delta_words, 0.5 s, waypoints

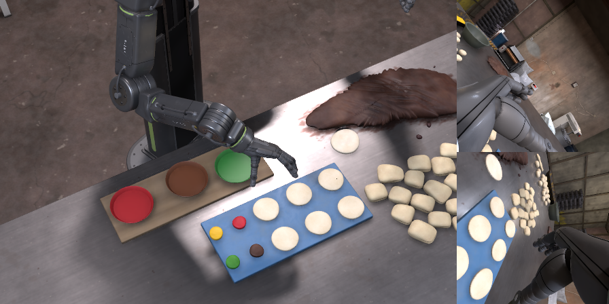R 90 1522 993, 22 81 -54, 96 -7 27, 81, tips 13 -10 103, 18 89 104, 3 90 105, -11 90 102, -24 88 86. L 370 1268 1345, -44 -10 -89, -89 -10 45, 81, tips 13 10 103, 18 -89 104, 3 -89 105, -11 -90 102, -24 -88 86. Camera 1693, -1 82 57, 100 1 0

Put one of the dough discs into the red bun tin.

R left 15 down 35 away 12 tipaway 4 ccw 3 tipleft 5t500500500i500500500m500500500r500500500l500500500 L right 1
